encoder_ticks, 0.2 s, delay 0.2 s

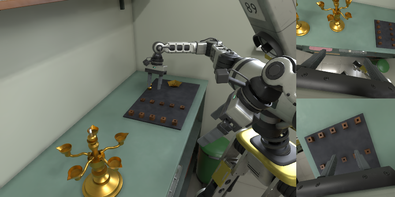R joints 99 119 -95 105 -81 84 -54, 243 -546 147, 21 17 -96, 64 -77 0, 51. L joints 114 46 -76 137 -81 74 -132, 313 47 326, 37 -44 -82, -76 -65 0, 110. Torso joints 418. Base. Camera 593 381 665, -27 -81 -52, -94 34 -3
3170,3400,968,3238,1131,3008,1433,51,3349,2568,1185,3611,1128,2886,552,110,418,0,0,2048

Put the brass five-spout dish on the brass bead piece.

3175,3518,962,3100,1152,3004,1301,51,3353,2567,1188,3607,1134,2889,550,110,415,0,0,2048
